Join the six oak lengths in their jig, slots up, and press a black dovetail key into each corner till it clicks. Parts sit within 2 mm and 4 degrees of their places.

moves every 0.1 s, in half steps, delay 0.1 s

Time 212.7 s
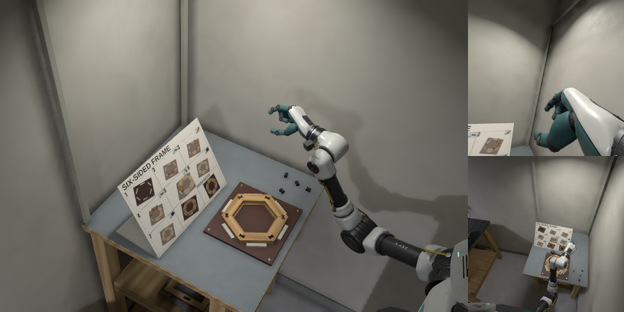C544 R549747546427556540484429569028t515517624i515577625m506543574r490541566l479539559e623802479

R526600532475524501500
R526602532475524501500
R526598532475522501500
R528600532474522499500
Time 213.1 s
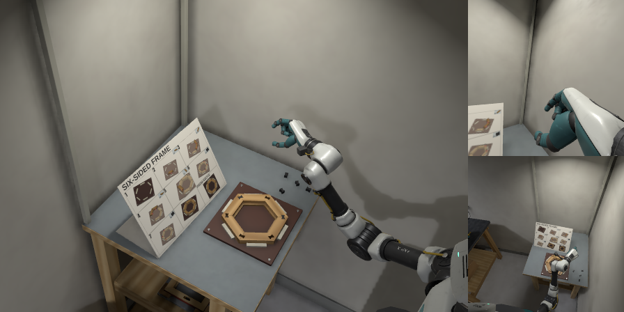C544 R554767553433562541496442581028t515517624i515577625m506543574r490541566l479539559e630810478

R530602534473520501500
R530600534473520501500
R530600533473520501500
R529600528471520500500
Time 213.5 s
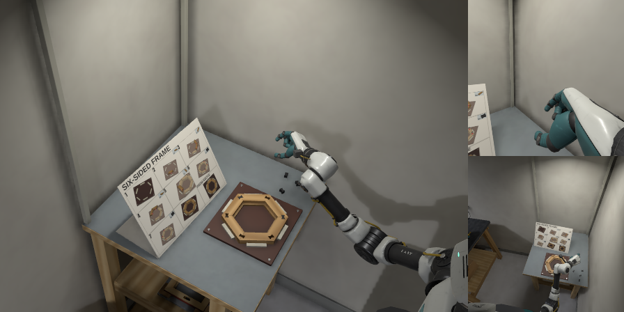C544 R560788560438569538508457590028t515517624i515577625m506543574r490541566l479539559e637814477

R529602528469518500500
R531600531467518502500
R535598538469516500500
R544590545469516502500
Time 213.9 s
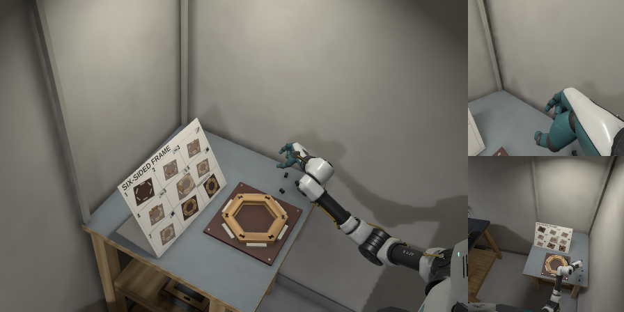C544 R566808566441575530519477595028t515517624i515577625m506543574r490541566l479539559e641816477

R551582553471514502500
R552580555475514503500
R551580551479512504500
R538570534487508504500
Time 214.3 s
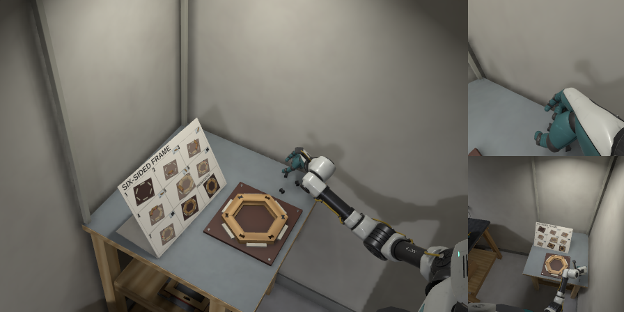C544 R575826576442579521529495596028t515517624i515577625m506543574r490541566l479539559e645814481

R522550514
R508528502498502500500
hold
hold
